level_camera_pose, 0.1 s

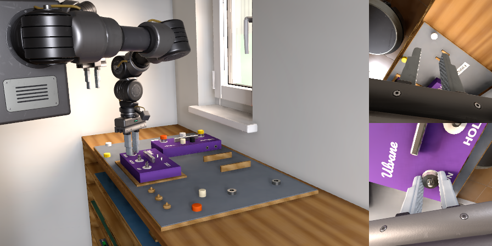R -193 357 1270, 0 100 0, -55 0 -84, 24. L -375 157 1547, 0 100 0, 69 0 73, 30. Base. Camera 420, -1 21 98, 100 4 0
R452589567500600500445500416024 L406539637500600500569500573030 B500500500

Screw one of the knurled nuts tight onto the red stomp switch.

R452589568500600500445500417000
